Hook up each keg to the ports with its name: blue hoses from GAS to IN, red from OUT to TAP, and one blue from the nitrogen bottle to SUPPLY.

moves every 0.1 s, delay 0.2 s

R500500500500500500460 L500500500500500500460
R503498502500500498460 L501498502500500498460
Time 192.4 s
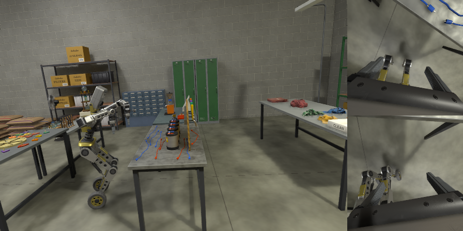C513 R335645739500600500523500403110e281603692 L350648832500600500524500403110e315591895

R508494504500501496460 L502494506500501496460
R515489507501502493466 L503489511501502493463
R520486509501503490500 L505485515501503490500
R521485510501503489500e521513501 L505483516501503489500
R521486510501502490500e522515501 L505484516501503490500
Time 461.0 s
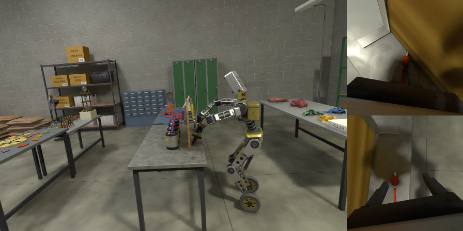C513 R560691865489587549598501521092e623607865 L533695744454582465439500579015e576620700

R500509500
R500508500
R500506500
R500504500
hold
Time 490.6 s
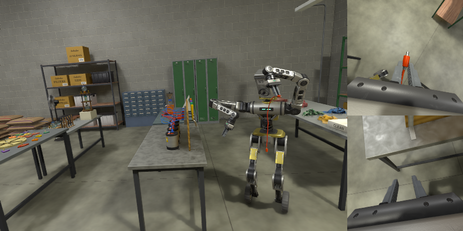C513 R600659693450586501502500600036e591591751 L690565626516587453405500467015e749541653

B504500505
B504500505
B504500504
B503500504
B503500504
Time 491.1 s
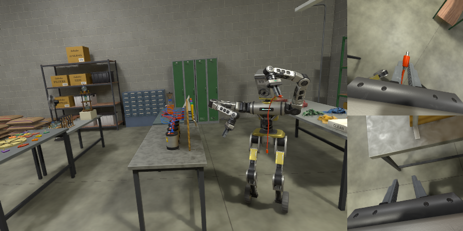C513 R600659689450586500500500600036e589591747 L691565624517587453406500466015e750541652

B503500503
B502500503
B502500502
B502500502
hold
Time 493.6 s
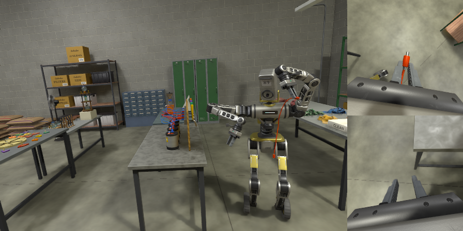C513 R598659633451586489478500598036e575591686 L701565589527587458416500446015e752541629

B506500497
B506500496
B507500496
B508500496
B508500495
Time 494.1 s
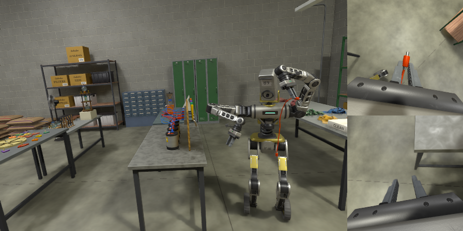C513 R596659631451586490480500598036e574591685 L699565586526587458415500447015e750541625

B509500494
B510500494
B510500494
B510500494
B510500494
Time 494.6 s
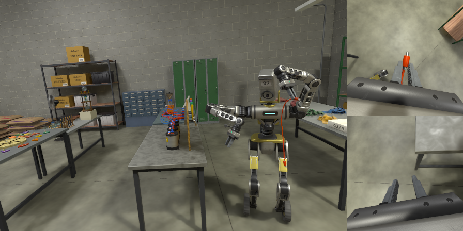C513 R594659628451586491481500598036e573591683 L695565582526587457414500449015e748541621

B510500494
B510500494
B511500494
B511500494
B510500494
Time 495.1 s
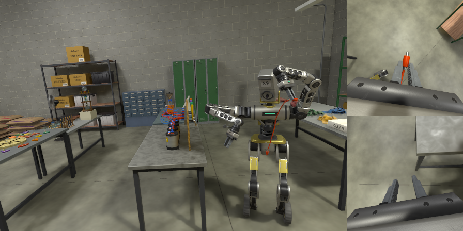C513 R590659625450586492484500599036e570591680 L690565576525587456413500451015e744541613

B509500494
B509500494
B508500495
B508500496
B507500496
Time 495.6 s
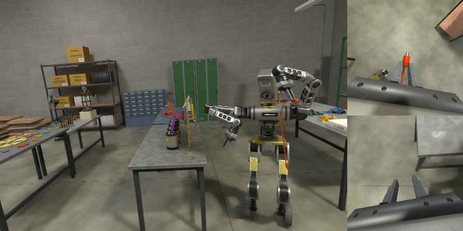C513 R587659623450586493486500599036e569591679 L686565572524587456412500453015e741541608

B506500496
B505500497
B505500497
hold
B502500499
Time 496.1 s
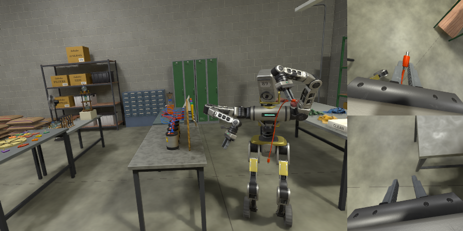C513 R585659621450586494488500599036e567591677 L683565568523587456411500454015e738541604

hold
B501500499
hold
hold
B501500500
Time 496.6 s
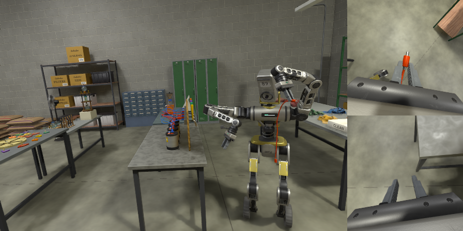C513 R585659621450586494488500599036e567591677 L683565568523587455411500454015e737541603

B502500499
hold
B502500499
B503500499
B503500498
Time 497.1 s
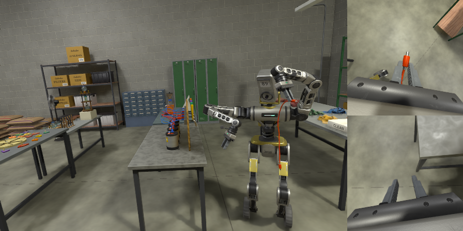C513 R584659621450586494488500599036e567591677 L682565567523587455411500455015e737541602

B503500498
B503500498
B503500498
B504500498
B504500497
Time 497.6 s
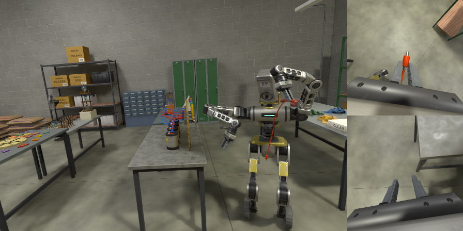C513 R583659620450586494489500599036e566591676 L681565566522587455411500455015e736541601

B504500497
B504500497
B505500498
B505500497
B505500497
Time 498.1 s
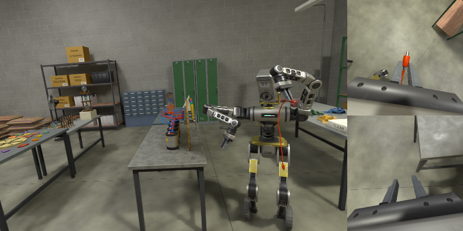C513 R582659619450586495490500599036e565591675 L679565564522587455410500456015e734541598

B505500497
B505500497
B505500497
B506500497
B506500497
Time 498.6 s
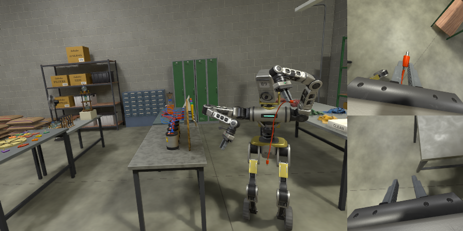C513 R580659618450586495491500600036e564591674 L676565561521587455410500457015e732541595

B505500497
B505500497
B505500497
B505500497
B505500497
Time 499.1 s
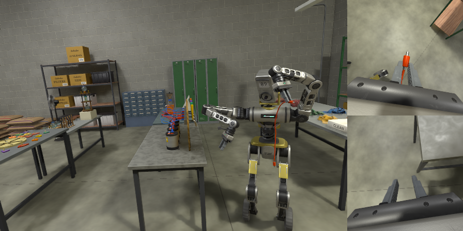C513 R578659616450586496492500600036e563591673 L674565559521587454409500458015e730541591

B505500497
B505500497
B505500497
B505500497
B504500497
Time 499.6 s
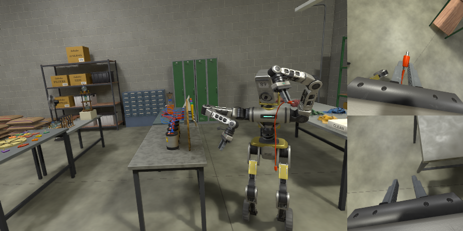C513 R576659615450586497493500600036e562591672 L671565556520587454409500459015e728541588

B504500498
B504500498
B503500498
B503500498
B503500498
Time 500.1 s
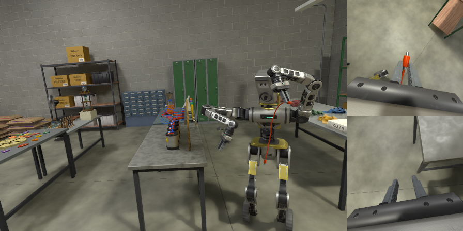C513 R575659614450586497494500600036e561591671 L669565554520587454408500460015e726541586

B503500498
hold
B502500499
hold
B502500499
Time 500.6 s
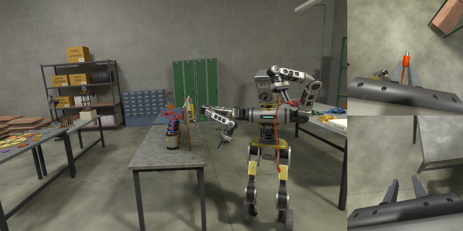C513 R574659614450586497495500600036e560591671 L668565554520587454408500461015e725541585

hold
hold
B501500499
B510500494
B526499485
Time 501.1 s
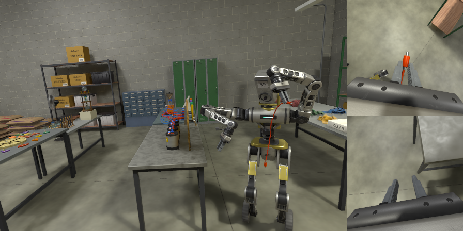C513 R574659613450586498495500600036e560591670 L668565553519587454408500461015e725541584

B541499476
R498502499 L497502497 B549499471
B549499471
B543499474
B531499481
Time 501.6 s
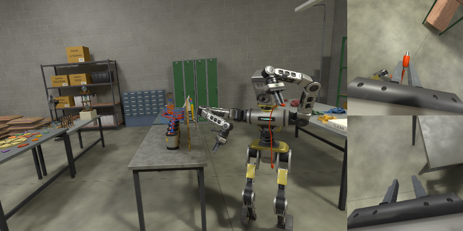C513 R560659605450586502504500600036e551591663 L648565537515587453405500469015e708541563

R501499500 B514499491
hold
B499500500
B501500499
L499501498 B503500498
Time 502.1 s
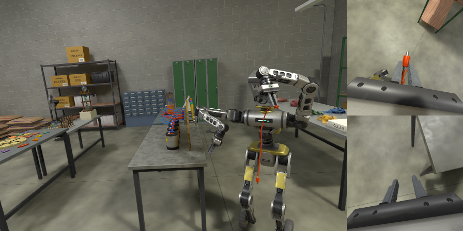C513 R554659603450586504508500600036e547591661 L640565531514587452404500473015e700541555

B505500498
B506500497
B506500496
B507500496
B508500496
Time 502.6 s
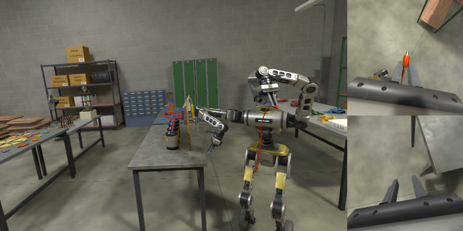C513 R552659602450586504509500600036e546591660 L637565529513587452403500474015e698541552

B509500495
B509500494
B509500494
B510500494
B510500494
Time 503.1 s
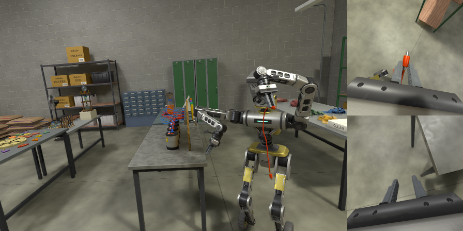C513 R549659600450586505511500599036e544591659 L632565526512587451403500476015e694541548

B510500494
B510500494
B511500494
B511500494
B510500494
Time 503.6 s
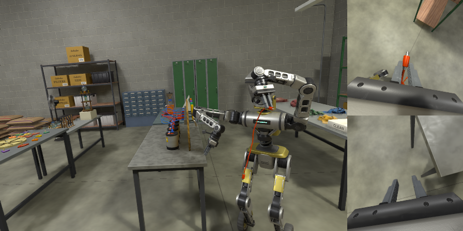C513 R545659599450586506513500599036e542591657 L627565523511587451403500478015e689541544

B510500494
B509500494
B509500495
B509500495
B508500495
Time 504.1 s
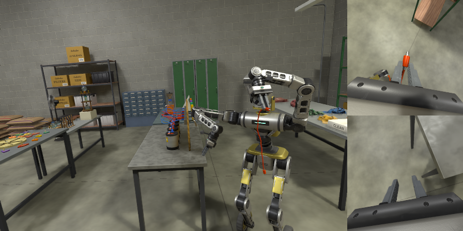C513 R541659597450586508515500599036e539591655 L621565519510587451402500480015e683541538

B507500496
B506500496
B505500497
B504500497
B504500498
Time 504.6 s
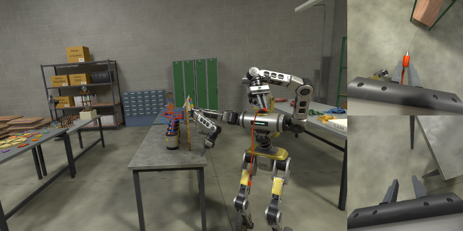C513 R538659596450586508517500599036e537591654 L617565517509587451402500482015e680541535

B503500498
hold
hold
hold
B501500500
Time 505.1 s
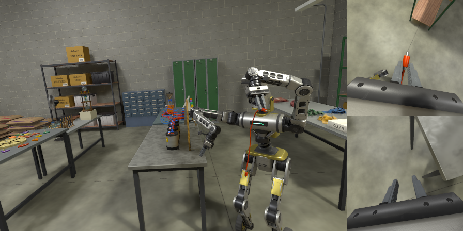C513 R537659596451586509517500598036e537591654 L616565516509587451402500482015e678541534

hold
B502500499
hold
B502500499
B502500498
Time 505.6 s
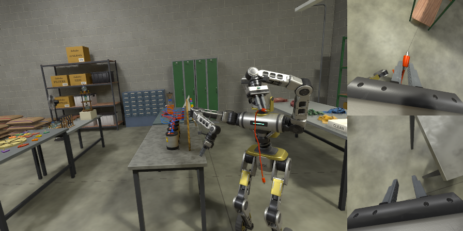C513 R537659595451586509517500598036e536591654 L615565516509587451402500482015e678541533

B503500498
B503500498
B503500498
B504500498
B504500498
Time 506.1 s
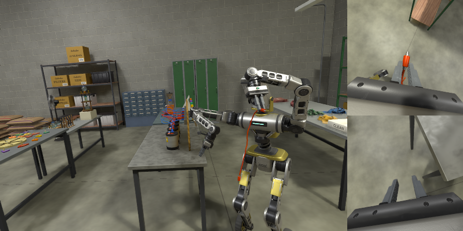C513 R536659595451586509518500598036e536591654 L614565515508587451401500483015e676541532

B504500498
B504500498
B504500497
B505500497
B505500497
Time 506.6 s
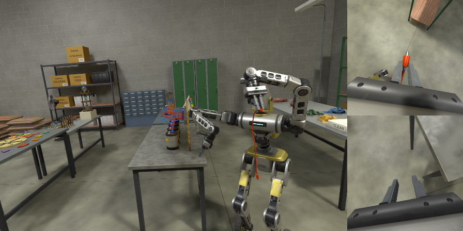C513 R534659594451586509519500598036e535591653 L612565514508587451401500484015e675541530

B505500497
B505500497
B505500497
B505500497
B505500497
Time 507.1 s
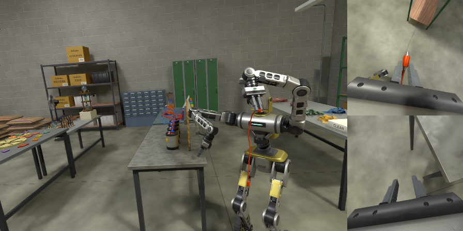C513 R532659594451586510520500598036e533591652 L608565512507587451401500485015e671541528

B505500497
B506500497
B506500497
B505500497
B505500497
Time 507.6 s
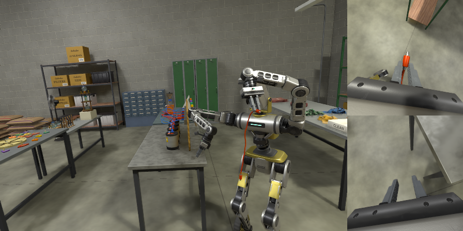C513 R530659593451586511521500598036e532591652 L605565510507587450401500486015e669541526

B505500497
B505500497
B505500497
B505500497
B504500497
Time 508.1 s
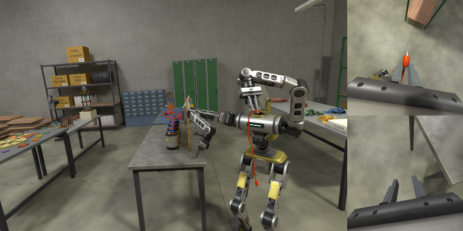C513 R528659592451586511522500597036e531591651 L602565509506587450401500487015e666541523

B504500497
B504500497
B504500498
B504500498
B503500498
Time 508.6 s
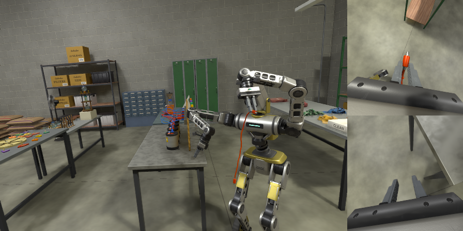C513 R526659592451586512523500597036e529591650 L599565508506587450401500489015e663541521

B503500498
hold
B502500499
B502500499
hold
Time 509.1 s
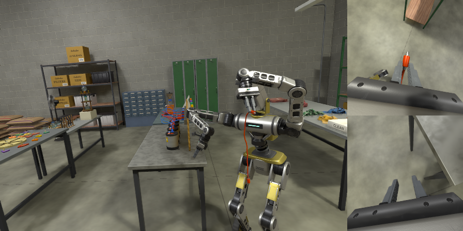C513 R525659591451586512524500597036e529591650 L598565507505587450401500489015e662541520

B502500499
hold
hold
B501500499
B509500494
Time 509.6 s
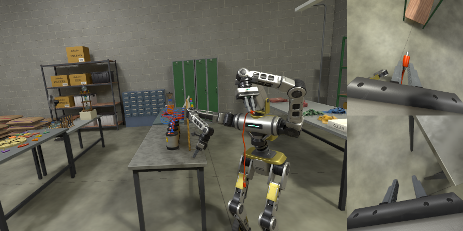C513 R525659591451586512524500597036e528591650 L597565506505587450401500489015e661541519

B524500486
B539499477
R498502499 B548499472
B548499472
B541499476
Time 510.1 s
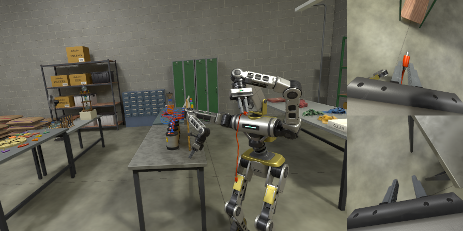C513 R516659589452586515529500596036e524591648 L584565500502587450400500495015e651541512

B527499484
hold
B500500499
hold
B501500499
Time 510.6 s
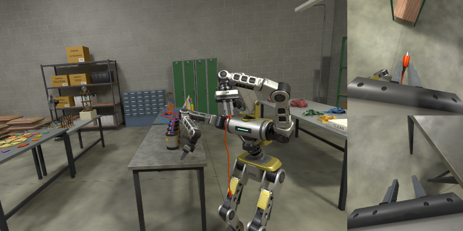C513 R504659587453586518535500594036e514591645 L566565494500587450400500501015e631541500

B504500498
B506500497
B506500496
B507500496
B507500496
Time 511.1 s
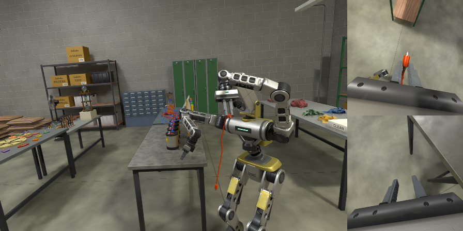C513 R503659587453586518536500593036e514591644 L565565493499587450400500502015e630541499

B508500495
B509500495
B509500495
B509500494
B510500494
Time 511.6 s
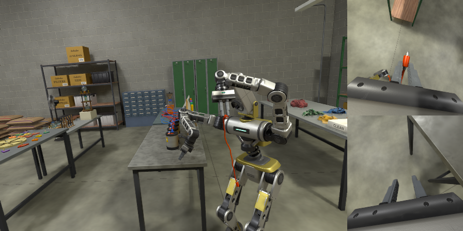C513 R500659586453586519538500593036e512591644 L560565492498587450400500503015e625541496

B511500494
B511500494
B510500494
B510500494
B510500493
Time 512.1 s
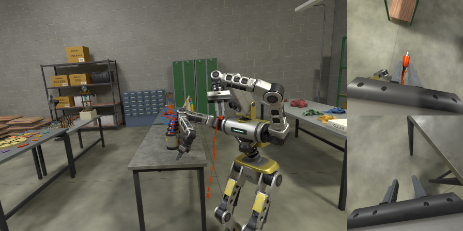C513 R495659585454586520540500592036e508591643 L552565490497587450400500506015e617541492

B510500494
B510500494
B510500494
B509500495
B508500495
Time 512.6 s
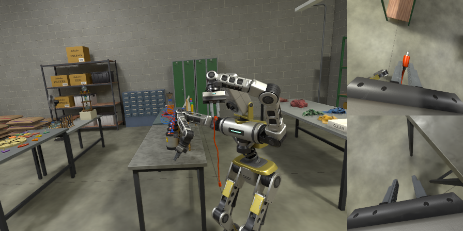C513 R491659585454586521542500591036e505591642 L546565488496587450400500508015e611541489

B507500495
B507500496
B506500497
B505500497
B504500497
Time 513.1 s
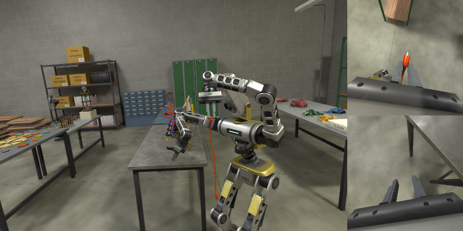C513 R488659585455586522544500590036e503591641 L541565487495587450401500510015e606541487

B504499498
hold
B501500499
hold
hold
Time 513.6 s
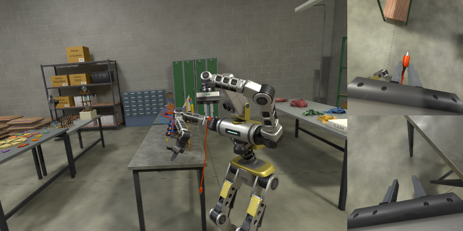C513 R486659585455586522544500590036e502591641 L539565487495587450401500511015e604541486

hold
B501500500
B502500499
B503500499
B502500499
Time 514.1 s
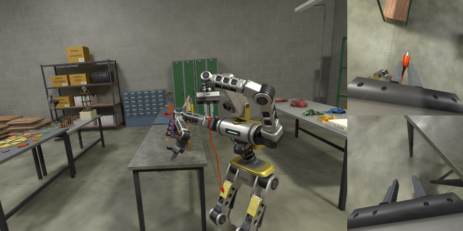C513 R486659585455586522544500590036e502591641 L539565486495587450401500511015e604541486

B502500499
B503500498
B503500498
B503500498
B504500498
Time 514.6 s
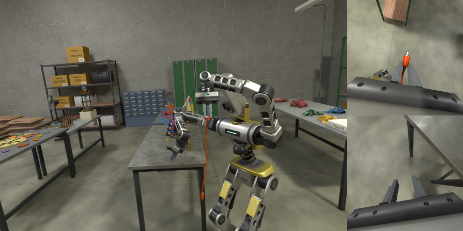C513 R485659585455586523545500589036e501591641 L537565486494587450401500511015e603541485

B504500498
B504500497
B504500497
B504500497
B505500497
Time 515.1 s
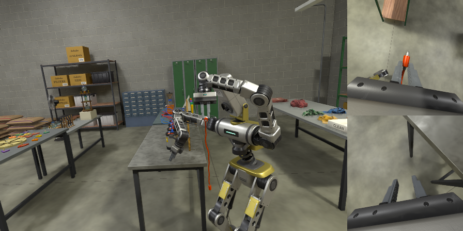C513 R484659585455586523546500589036e500591641 L535565485494587450401500512015e600541484

B505500497
B505500497
B505500497
B505500497
B505500497
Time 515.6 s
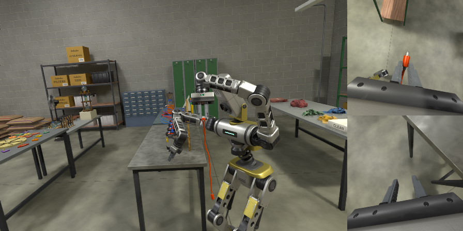C513 R481659585456586523547500588036e499591641 L531565485493587450401500514015e596541482

B506500497
B506500497
B505500497
B505500497
B505500497
